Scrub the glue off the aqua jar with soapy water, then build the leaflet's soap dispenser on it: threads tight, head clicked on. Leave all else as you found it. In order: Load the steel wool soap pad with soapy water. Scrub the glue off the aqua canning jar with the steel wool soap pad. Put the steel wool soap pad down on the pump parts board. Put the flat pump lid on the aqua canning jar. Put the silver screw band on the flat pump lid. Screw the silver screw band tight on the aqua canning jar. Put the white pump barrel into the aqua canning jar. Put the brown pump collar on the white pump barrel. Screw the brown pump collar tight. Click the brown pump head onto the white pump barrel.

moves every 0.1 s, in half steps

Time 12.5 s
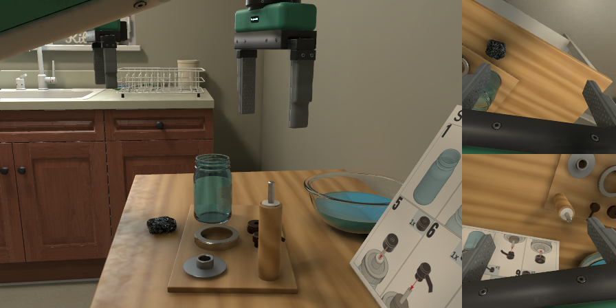C514 R513524377500600500456500590110e513480284 L437521460499600500455500589110e353479495

R498498498 L498498498
B500504500
B501513499
R498498500 B502525498
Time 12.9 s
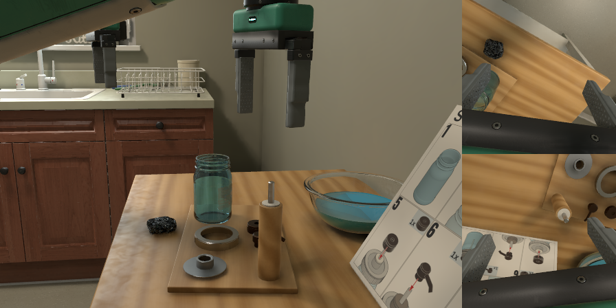C514 R512524379499600500456500590110e512480287 L436520462499600500455499589110e352479498

B504537497
B505548496
B505555496
B505561496
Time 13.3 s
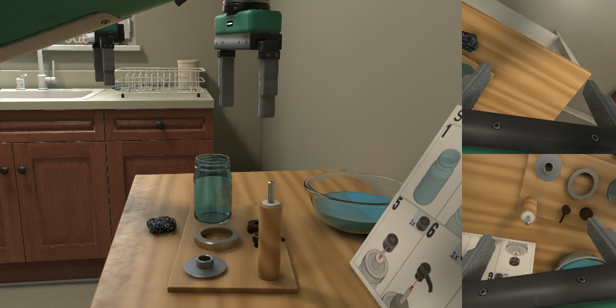C514 R505524398499600500457500590110e504480304 L430521483499600500456500590110e347479516

B506563495
L498498498 B506561495
B505558496
B504553496
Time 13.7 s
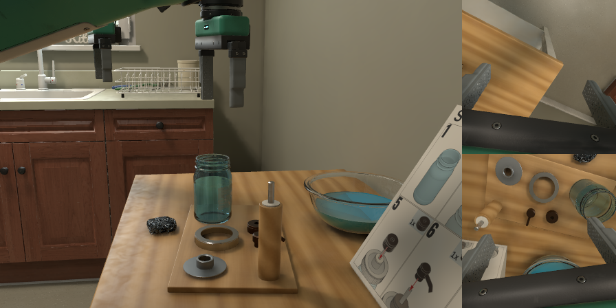C514 R496524422499600500458500591110e494480327 L422521507499600500457500590110e340479542

B504544496
B503533498
B502521499
B501509499
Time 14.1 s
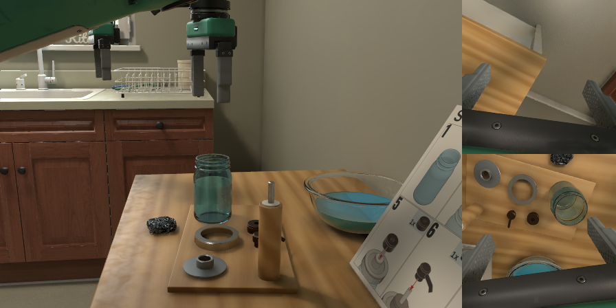C514 R492524433500600499459500591110e488480340 L419521519499600500458500591110e336479556

hold
hold
hold
hold
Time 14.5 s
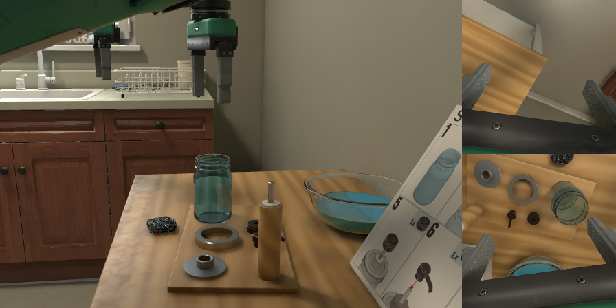C514 R492524432499600500459500591110e488480340 L419521518499600500458500591110e336479557

hold
hold
hold
L507496485500498500500
